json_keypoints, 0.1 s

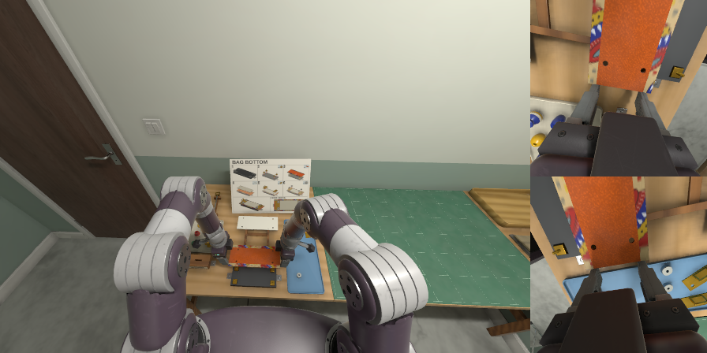R 396 -64 52, 0 10 -100, 100 -1 0, 60. L 397 185 52, 1 -10 -99, -100 1 -1, 60. Base. Camera 26 3 886, 72 2 -69, 3 -100 0
{"right": {"points": [395.5, -75.6, 171.2, 355.8, -63.9, 51.6, 436.2, -64.4, 51.9]}, "left": {"points": [396.5, 196.9, 171.8, 357.2, 184.7, 52.1, 437.2, 184.3, 52.7]}, "base": [0.0, 0.0, 0.000]}

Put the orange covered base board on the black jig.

{"right": {"points": [357.5, -74.5, 169.9, 317.2, -62.2, 50.6, 397.6, -62.3, 50.5]}, "left": {"points": [357.6, 196.8, 169.8, 317.7, 183.7, 50.5, 397.7, 183.4, 50.6]}, "base": [0.1, 0.0, 0.000]}
